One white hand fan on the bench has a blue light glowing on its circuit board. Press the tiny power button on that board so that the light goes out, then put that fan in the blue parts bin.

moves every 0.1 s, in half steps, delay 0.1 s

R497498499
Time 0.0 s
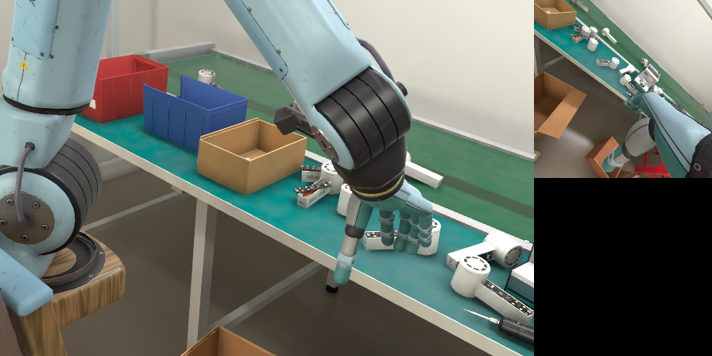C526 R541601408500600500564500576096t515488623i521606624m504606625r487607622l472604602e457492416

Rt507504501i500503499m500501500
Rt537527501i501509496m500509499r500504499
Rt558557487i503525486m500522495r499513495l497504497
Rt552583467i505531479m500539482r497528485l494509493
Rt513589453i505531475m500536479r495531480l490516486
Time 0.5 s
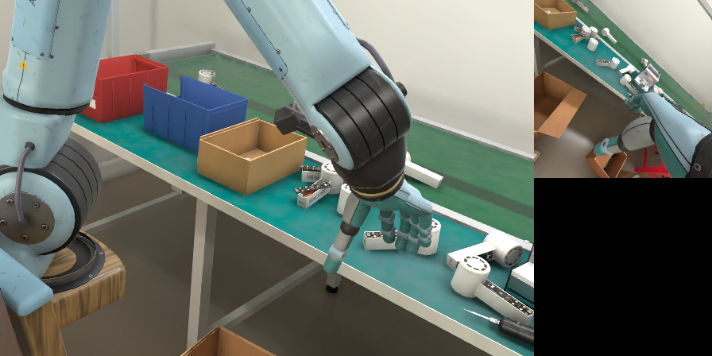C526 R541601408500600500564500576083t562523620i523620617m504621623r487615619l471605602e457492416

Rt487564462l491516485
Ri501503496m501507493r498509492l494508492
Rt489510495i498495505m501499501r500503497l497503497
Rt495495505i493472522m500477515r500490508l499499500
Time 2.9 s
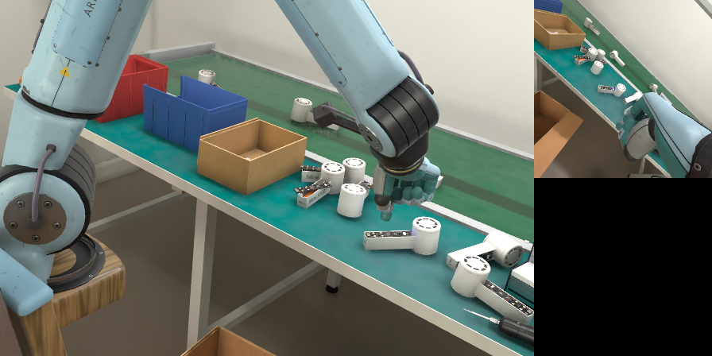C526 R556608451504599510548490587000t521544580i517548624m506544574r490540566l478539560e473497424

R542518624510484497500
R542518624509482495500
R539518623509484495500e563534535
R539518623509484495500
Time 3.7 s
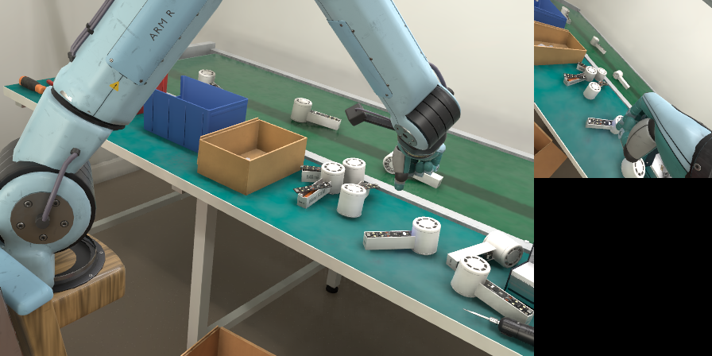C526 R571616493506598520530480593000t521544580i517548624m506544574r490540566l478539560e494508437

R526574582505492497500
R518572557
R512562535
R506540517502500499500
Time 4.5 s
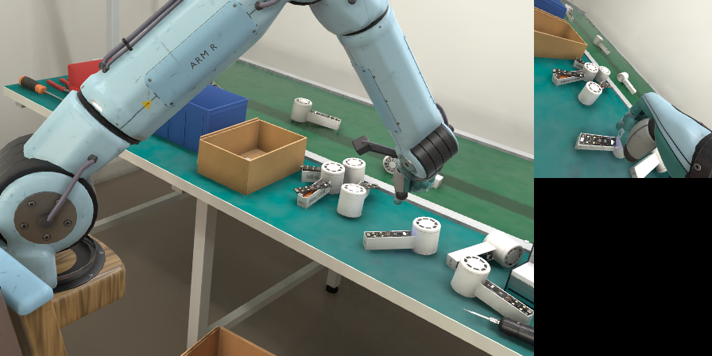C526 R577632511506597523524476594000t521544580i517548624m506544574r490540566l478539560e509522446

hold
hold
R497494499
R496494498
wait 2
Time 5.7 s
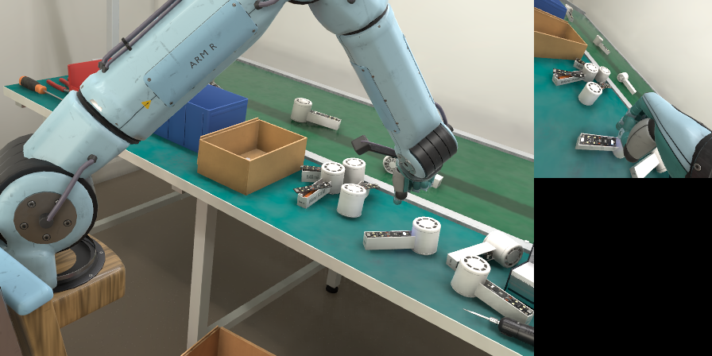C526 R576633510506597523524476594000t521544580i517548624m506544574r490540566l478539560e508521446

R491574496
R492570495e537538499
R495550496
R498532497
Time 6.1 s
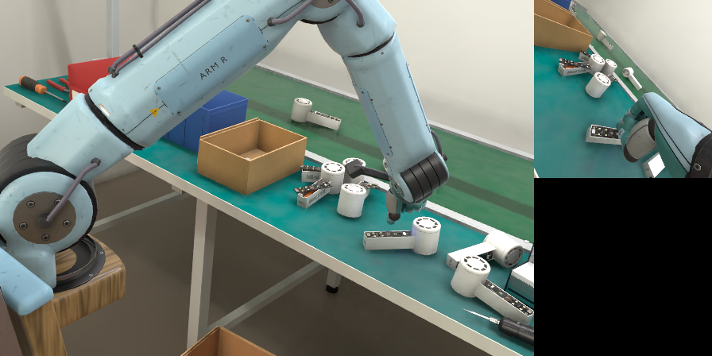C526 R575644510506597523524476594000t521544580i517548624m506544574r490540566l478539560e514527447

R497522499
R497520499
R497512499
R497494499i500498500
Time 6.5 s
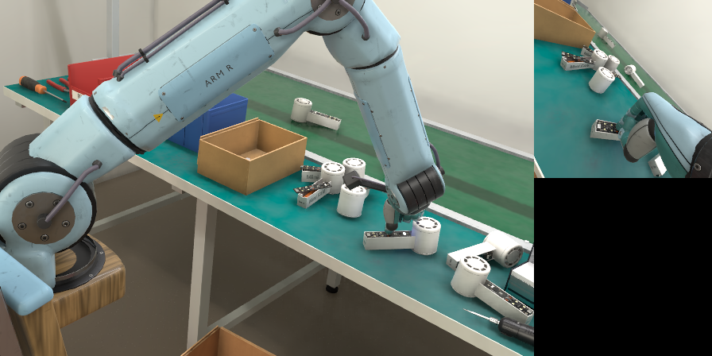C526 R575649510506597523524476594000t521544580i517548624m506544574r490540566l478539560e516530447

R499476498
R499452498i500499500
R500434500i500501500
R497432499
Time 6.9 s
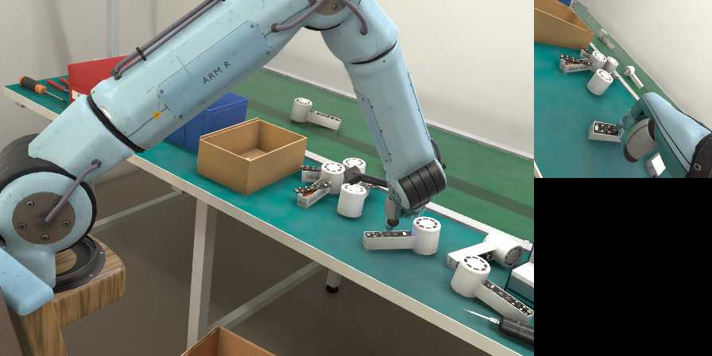C526 R576643510506597523524476594000t521544580i517546624m506544574r490540566l478539560e514527446

R497442499
R497460499i500500501
R498476501i500499500
R498488501i500499500
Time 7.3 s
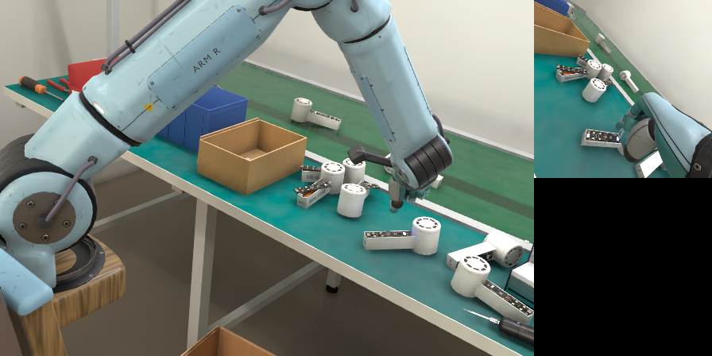C526 R575636510506597523524476594000t521544580i517548625m506544574r490540566l478539560e510523446

Ri500501500
Ri500501500
hold
hold
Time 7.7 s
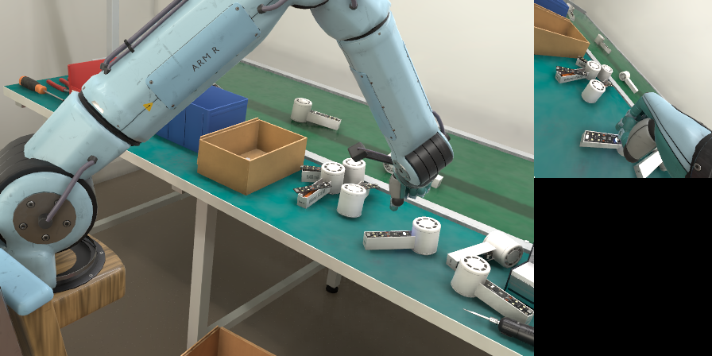C526 R576635510506597523524476594000t521544580i518546624m506544574r490540566l478539560e510522446

R496518498i500502501
R498538497
R498560497
R499564498
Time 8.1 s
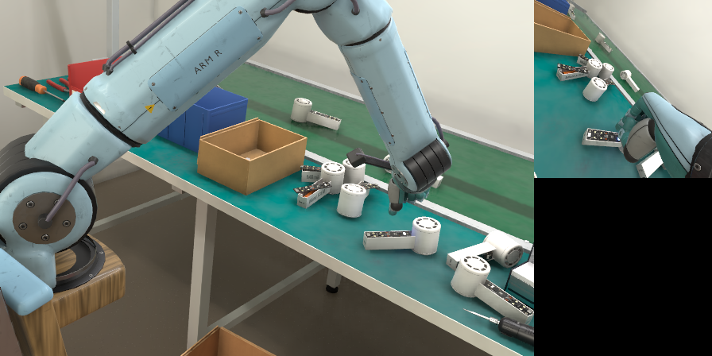C526 R575639510506597523524476594000t521544580i518547624m506544574r490540566l478539560e511523446

R498554501i499501500
R497538499
R497524499
R497514499
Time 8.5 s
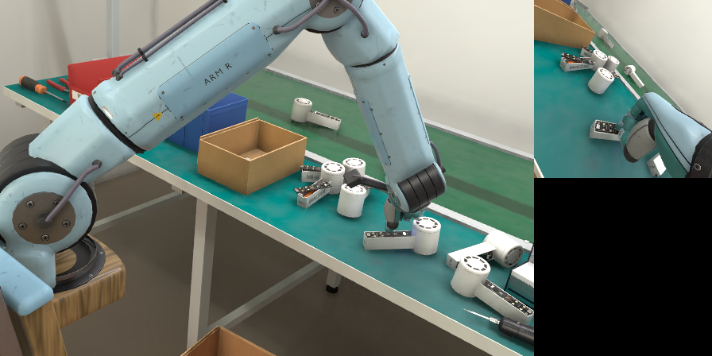C526 R575648510506597523524476594000t521544580i518546624m506544574r490540566l478539560e516529447

R497494499i500502501
R497476499
R497454499
R498434501i499502501
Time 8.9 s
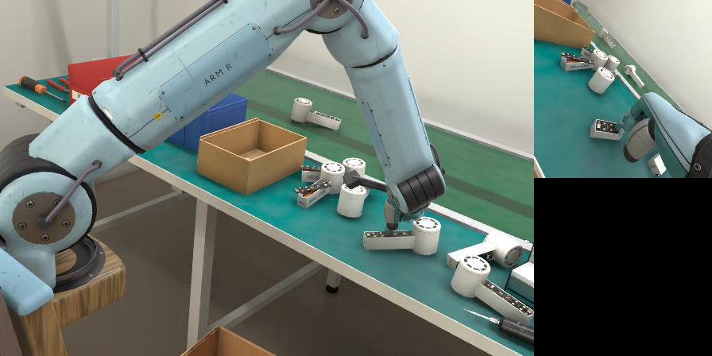C526 R575646510506597523524476594000t521544580i518547624m506544574r490540566l478539560e515528447

R497432499i500501500
R497440499
R497460499
R499476498
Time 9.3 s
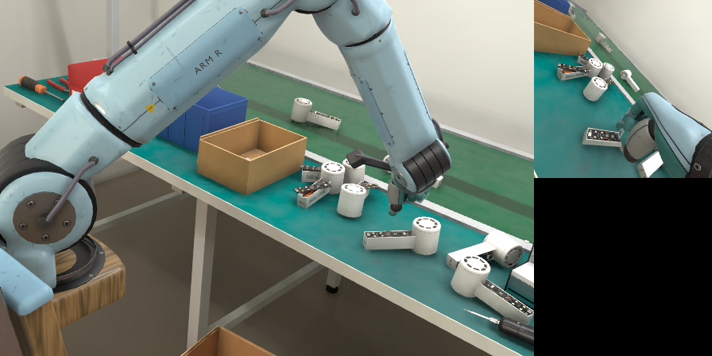C526 R575637510506597523524476594000t521544580i518548624m506544574r490540566l478539560e511524446

hold
hold
hold
hold
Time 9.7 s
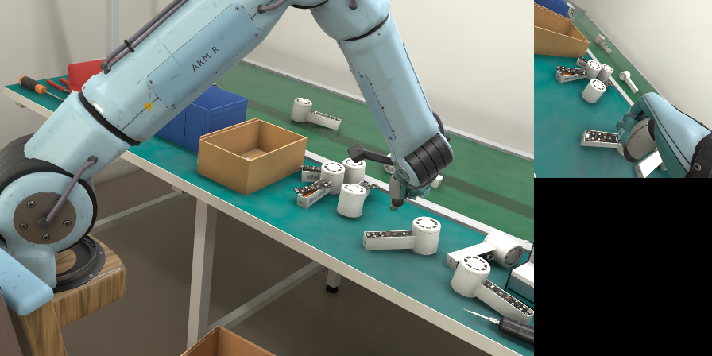C526 R575636510506597523524476594000t521544580i518548624m506544574r490540566l478539560e510522446

hold
hold
hold
hold
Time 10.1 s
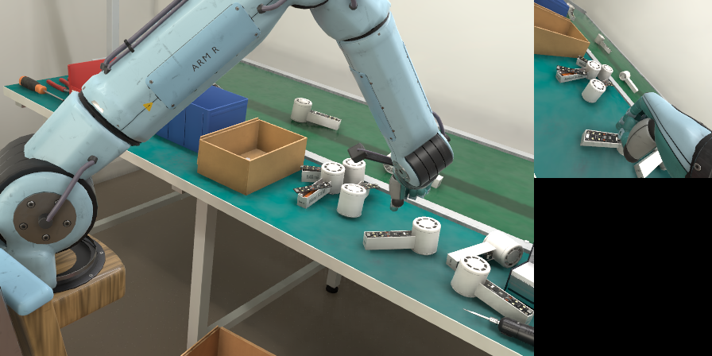C526 R575636510506597523524476594000t521544580i518548624m506544574r490540566l478539560e510522446

hold
hold
hold
hold
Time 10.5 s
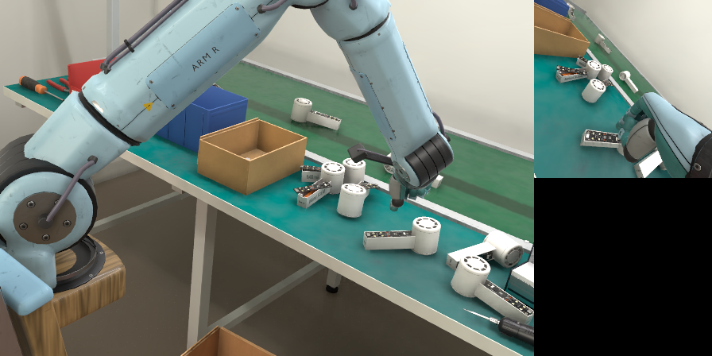C526 R575636510506597523524476594000t521544580i518548624m506544574r490540566l478539560e510522446

hold
hold
hold
hold
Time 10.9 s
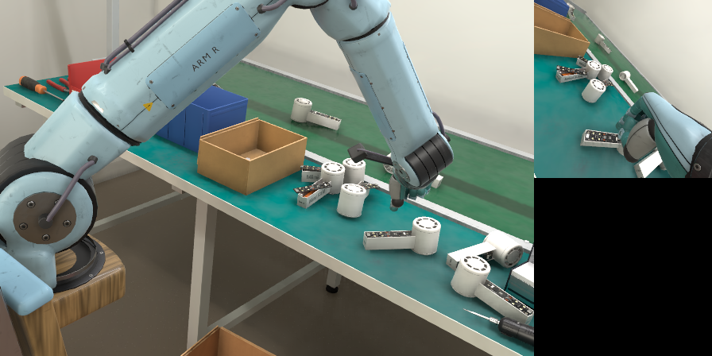C526 R575636509506597523524476594000t521544580i518548624m506544574r490540566l478539560e510522446

hold
hold
hold
hold
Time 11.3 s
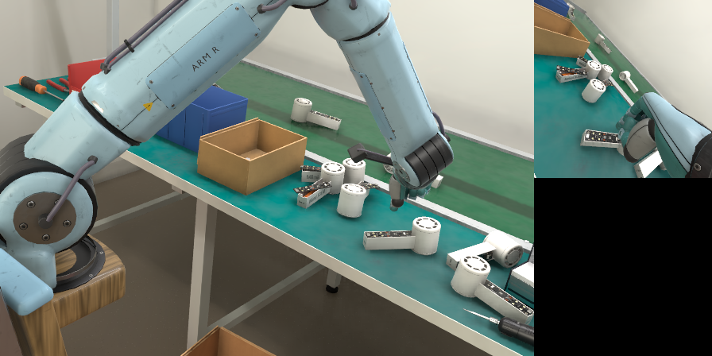C526 R575636510506597523524476594000t521544580i518548624m506544574r490540566l478539560e510522446

hold
hold
hold
R508496502500494500500
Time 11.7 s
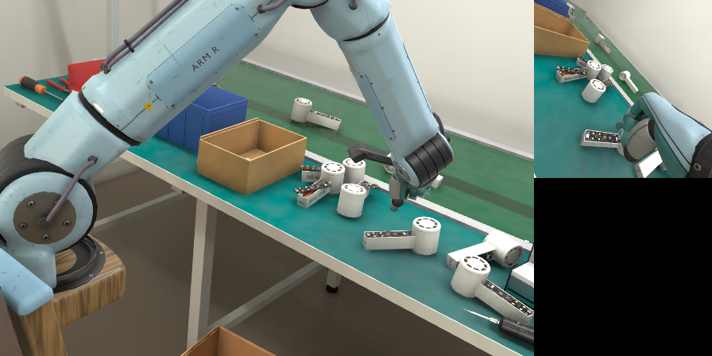C526 R575636509506597523524476594000t521544580i518548624m506544574r490540566l478539560e510522446

R518496503500486500500
R535496504497476499500
R547498504497468499500
R555496507497462499500
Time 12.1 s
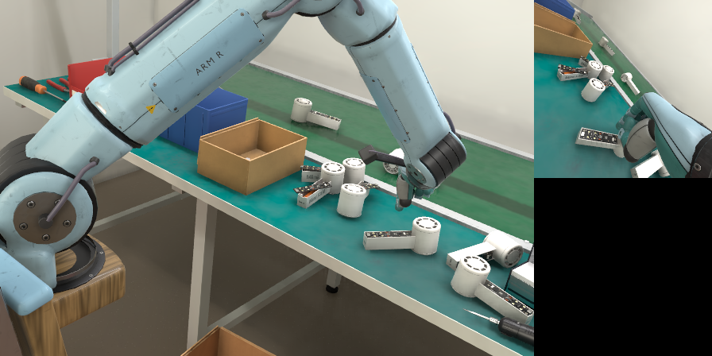C526 R579635510504597523516476596000t521544580i518548624m506544574r490540566l478539560e512525447

R559498504497460499500
R557498506497460499500e553572510
R551498504496464500500
R542498503497470499500
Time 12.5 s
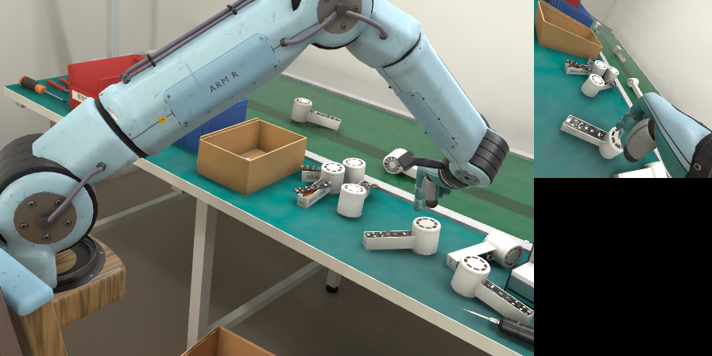C526 R590635511498598522491478597000t521544580i518548624m506544574r490540566l478539560e522538449

R529496501498478501500
R517496501
hold
hold
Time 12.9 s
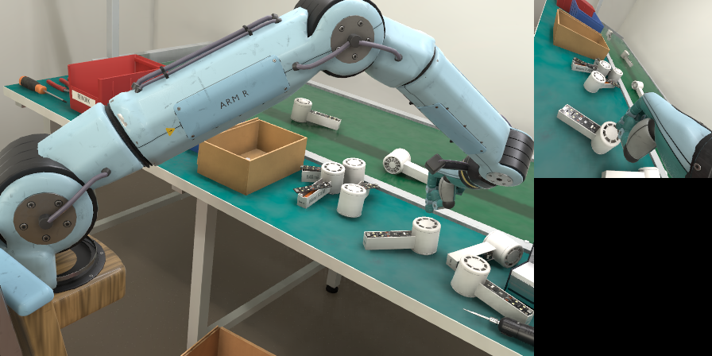C526 R594635511496598520482479596000t521544580i518548624m506544574r490540566l478539560e525544451

R497498499
hold
hold
hold
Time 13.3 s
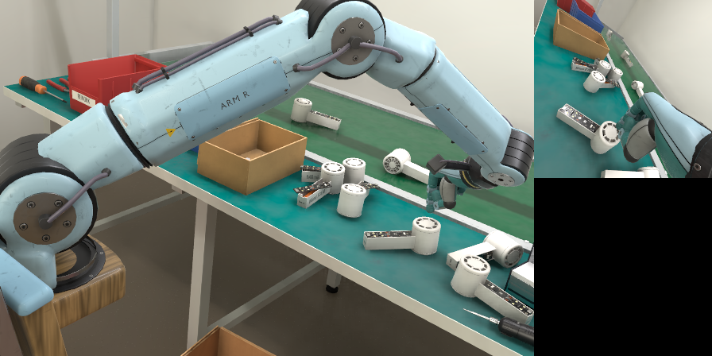C526 R594635511496598520482479596000t521544580i518548624m506544574r490540566l478539560e526544451

Ri500498499
Rt499501508i499506502m500500504
Rt498492529i500527505m499505523
Rt495468542i501541504m499528544l501500500
Rt495449535i504544500m500551545
Rt496453517i506533496m502552528
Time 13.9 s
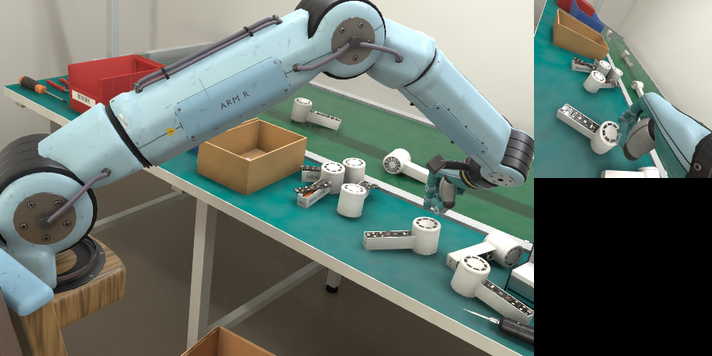C526 R594635511496598521482479596023t518529616i518579629m505556608r490540566l478539560e526544451

Rt498470501i504520496m501534509
Rt500488497i503510497m501519500
hold
R497498499t500503501i501499500m500498500
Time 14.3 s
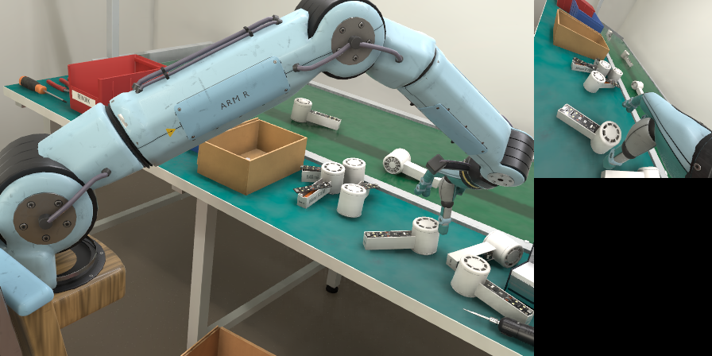C526 R594635511496598521482479596096t515490624i523604625m506600626r490540566l478539560e526544451

R497508499t500508501i501496500m500491500
R497522499t500511501i501493500m500487500
R498534501t500512500i501493499m500489500
R498538501t500506500m500495500
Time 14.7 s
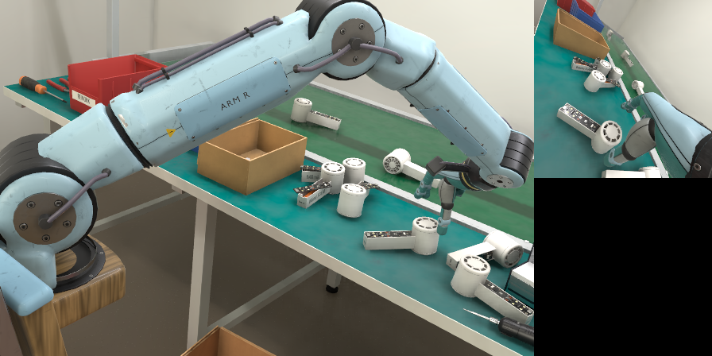C526 R594637511496598521482479596085t515496625i524597627m506596625r490540566l478539560e526545451

R498538501t499504500i500495499m500496500
R496538500t500503500i500498500
R496538500t500503500i499500500m500499500
R496534500t500510500i500497500m500496500r500500499l501501499
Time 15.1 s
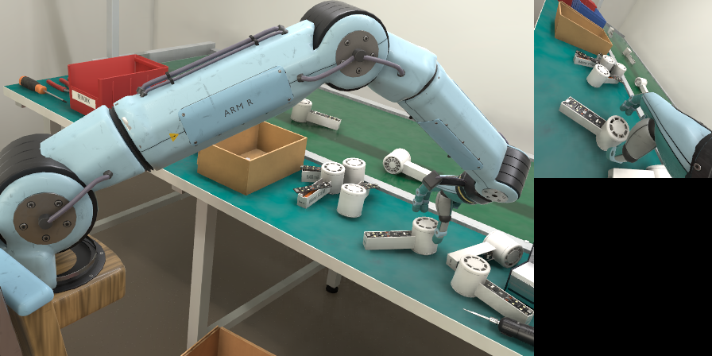C526 R594645512496598520482479596071t515504624i524590626m506589625r490540566l478539560e528549452

R498522501t500501500i500501500m500499500r500499500l501500500
Ri500498500r500500501
Rm500502500r500500501
Rt500501500i500499500m500498500
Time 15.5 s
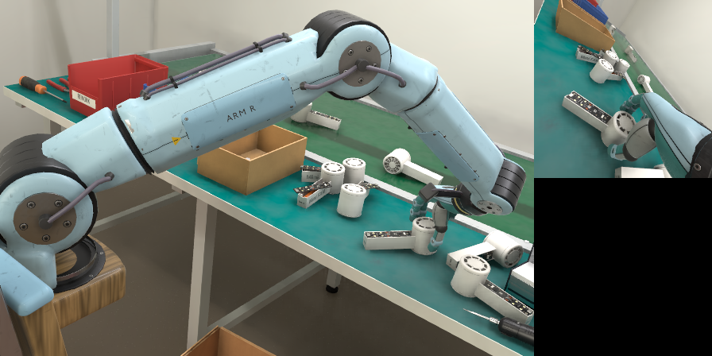C526 R594649512496598521482479596066t515507624i524590626m506587625r490540566l479539559e529551452

Rt500505500i500497500m500495500
Ri500496500
Rt500505500i500496500m500495500
Rt500504500i500495500m500495500
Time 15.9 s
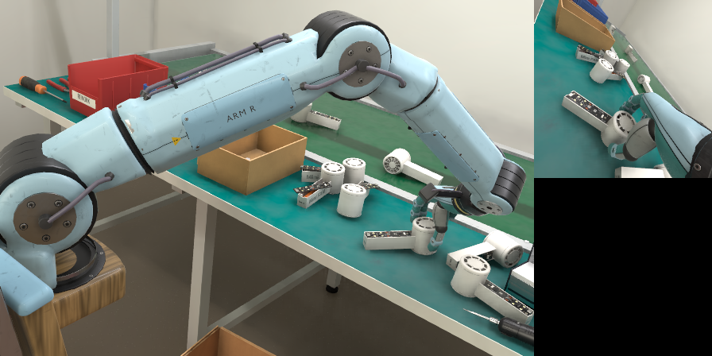C526 R594649512496598521482479596059t515510624i524586625m506583625r490540566l479539560e529551452

Rt500504500i500495500m500495500
Rt500504500i500495500m500495500
Rt500499500i500495500m500495500
Ri500495500m500501500
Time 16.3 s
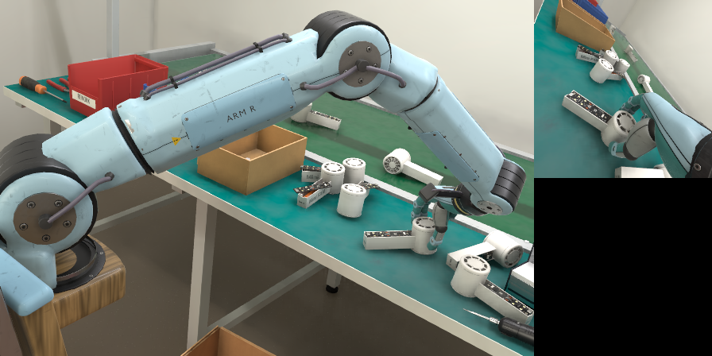C526 R594649512496598521482479596052t515512625i524580626m506578625r490540566l479539560e529551452

Ri500495500m500501500
Rt500501500i500499500m500499500
Rt500509499i500497499m500495499r500500499l500500499
Rt501518498i499494499m500491498r500500497l500500498
Rt501524496i499490498m500489497l501500497
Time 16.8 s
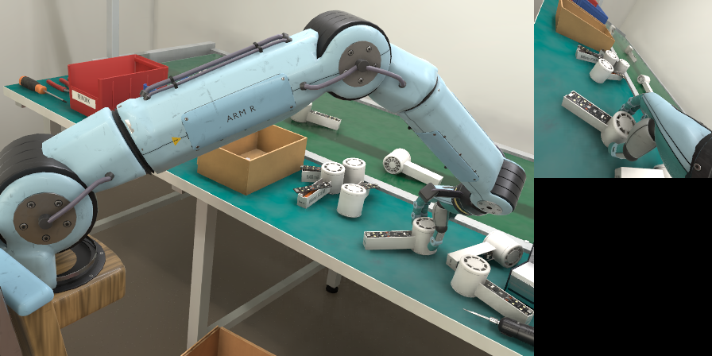C526 R594649512496598521482479596051t515511624i524578625m506577625r490540566l479539560e529551452

R497494499i499490499r500500497
R497480499t502522496i499488498m500488497r500500497l501501497
R497462499r500500497
R497438499r500500497l500500498e486468492
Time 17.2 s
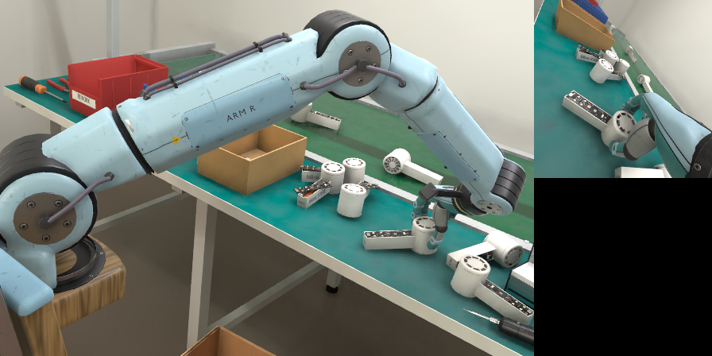C526 R594648512496598521482479596048t515514624i524577625m507577625r490540563l480539556e529551452

R497422499r500500497l500500498e480460491
R497412499e478456490
R497412499t502523496r500501497l500501498
R497422499
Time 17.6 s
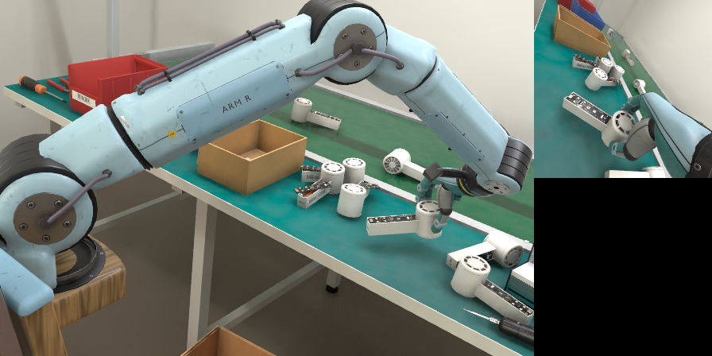C526 R594637512496598521482479596048t515514624i524577625m507576625r491540559l479539554e526545451

R498438501
R497462499r499501499l500501499
R497480499
hold
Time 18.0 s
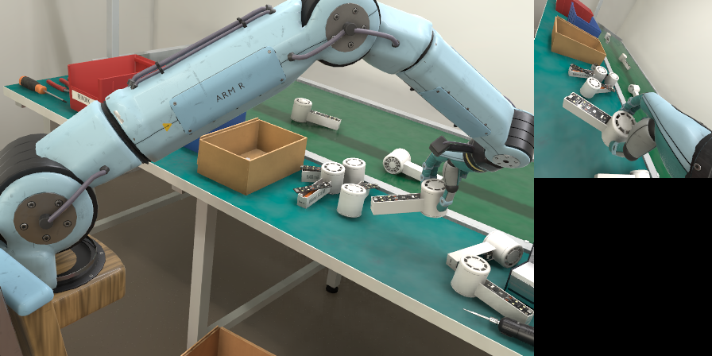C526 R594627512496598521482479596048t515514624i524577625m507576625r490541557l479540552e523540450

Rr500501499l500501499
hold
hold
R484486512
R469472526500502500500
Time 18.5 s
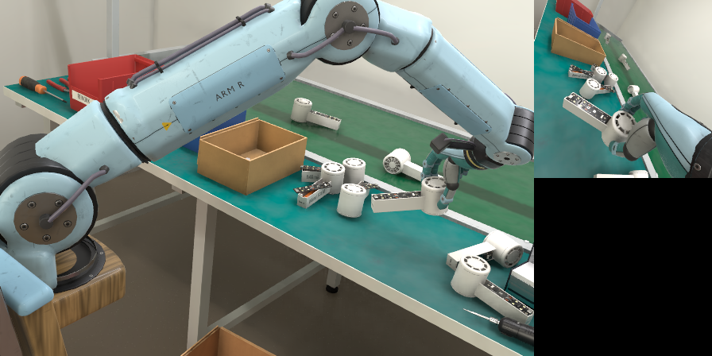C526 R594626512496598521482479596048t515514624i524577625m507576625r490542556l478542551e523540450

R447454548
R432442562500504500500
R419436574500506500500
R413432580500506500500e431434521
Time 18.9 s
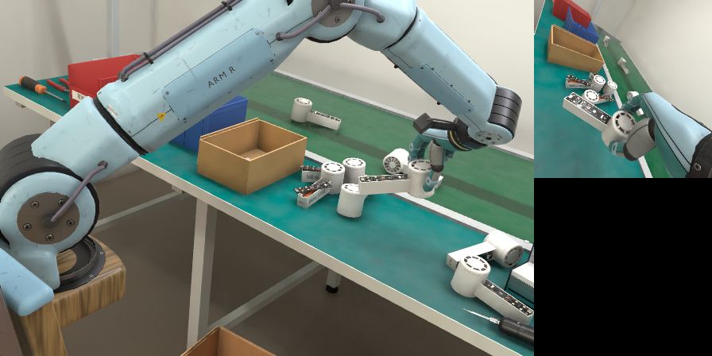C526 R586620520496598521483479596048t515514624i524577625m507576625r490542556l478542551e517534453

R408436583500506500500e432440520
R405442587500506500500
R400454590500508500500
R398462591500510500500
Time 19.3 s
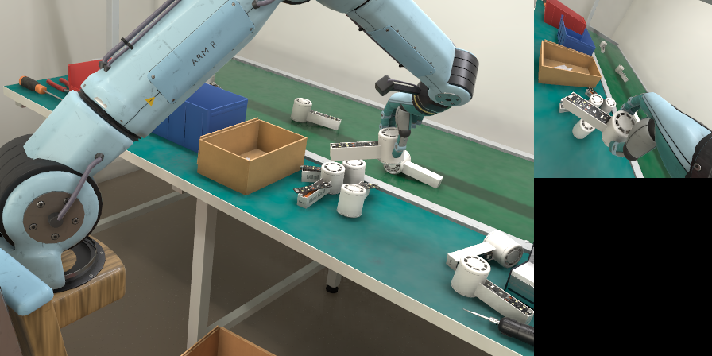C526 R569609536497598521487479597048t515514624i524577625m507576625r490542556l478542551e503522458

R398474591500510500500
R398482591500510500500
R398490594500512500500e444476527
R396494595500512500500e448480526
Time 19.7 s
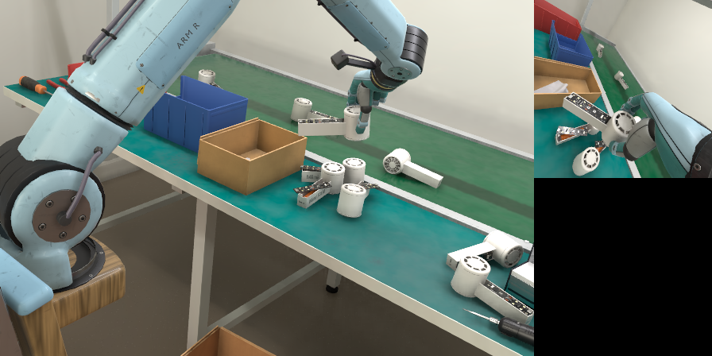C526 R555606549498598521493479598048t515514624i524577625m507576625r490542556l478542551e495517462

R396496595500512500500
R397496592500512500500
R397496592502512499500
R397496592502512499500
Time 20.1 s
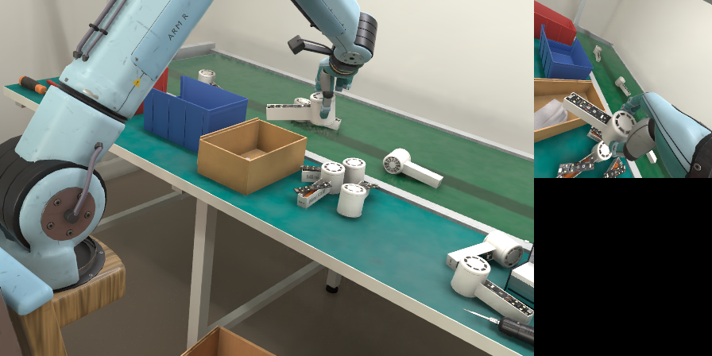C526 R538606565500598520499480598048t515514624i524577625m507576625r490542556l478542551e486514467

R396498595500510500500
R396496595500510500500
R396496595500512500500
R397496592500512500500e443510548
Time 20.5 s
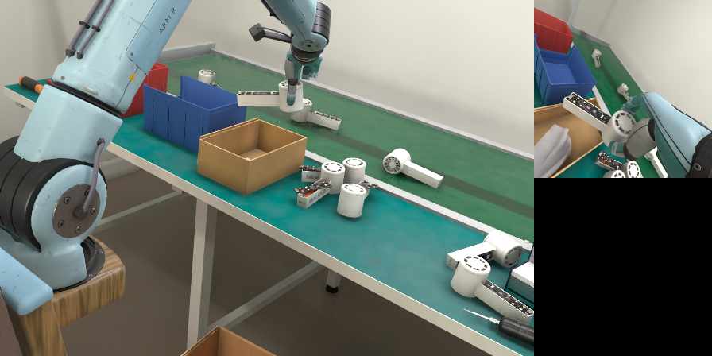C526 R519606584501598520506480598048t515514624i524577625m507576625r490542556l478542551e475514476

R397496592500512500500
R398496594502512499500
R398496594502512499500
R398498594502512499500
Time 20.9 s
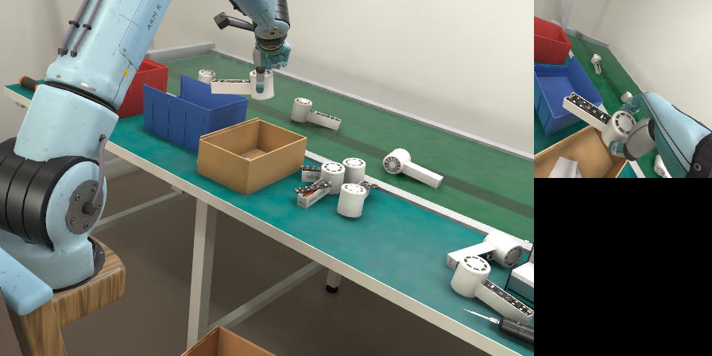C526 R505606597502598520512480597048t515514624i524577625m507576625r490542556l478542551e467516483

R398496594500510500500
R397496592500510500500
R402496589e402550561
R408496581502504499500e418552554
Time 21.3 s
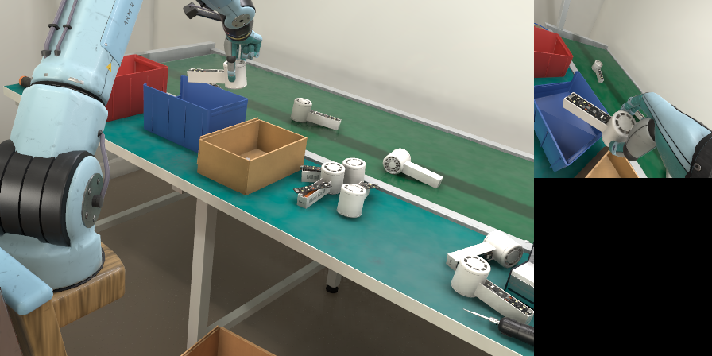C526 R489606613503598520518480596048t515514624i524577625m507576625r490542556l478542551e451522495

R429496564e439544541
R446496546e455536529
R469496526e475522520
Re489510509
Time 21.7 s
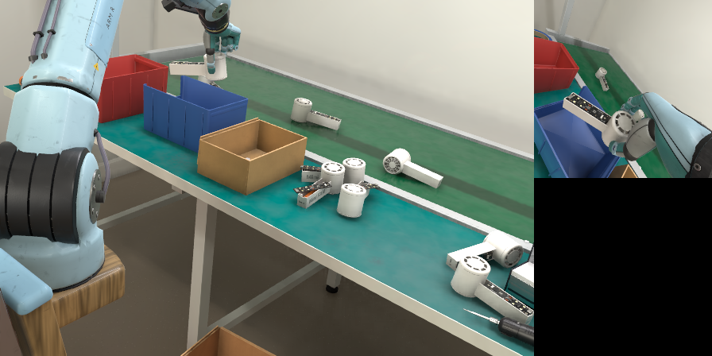C526 R476606625504598520519479596048t515514624i524577625m507576625r490542556l478542551e437531503

R497496502
hold
hold
hold
hold
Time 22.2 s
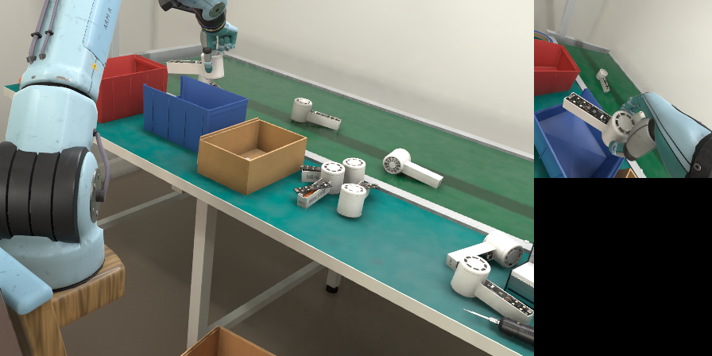C526 R476606625504598520519479596048t515514624i524577625m507576625r490542556l478542551e437531504

hold
R502496496
hold
R502496496
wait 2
R492514498
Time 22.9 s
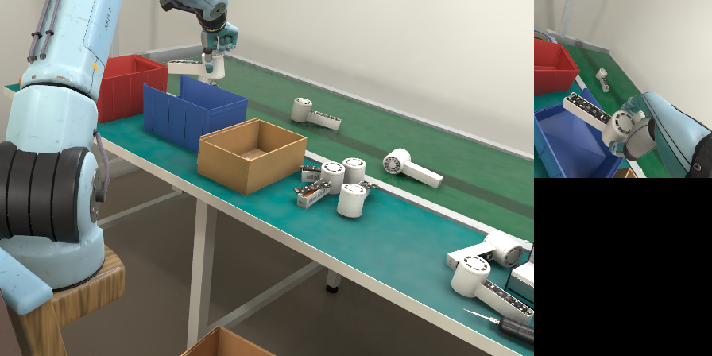C526 R476606625504598520519479596048t515514624i524577625m507576625r490542556l478542551e437531504

R486534499t503523496m499490498r500501499
R481560500e507516512
R484578500e516522516
R488592500e530526519
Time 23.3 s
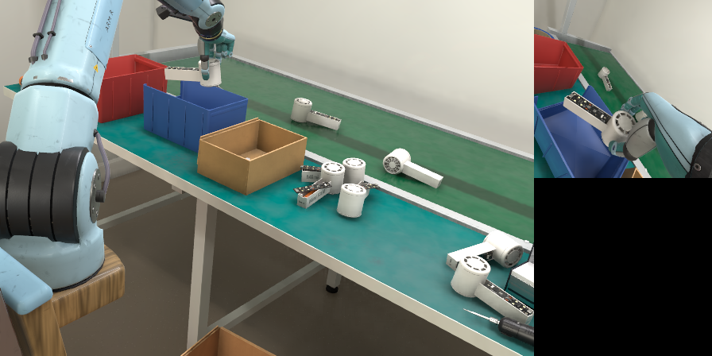C526 R474612625504598520519479596048t516514624i524577625m506576625r490543556l478542551e437533505

R493598500e541530522
R497600499e553534522
R499600498e560538522
R501592497e562538519
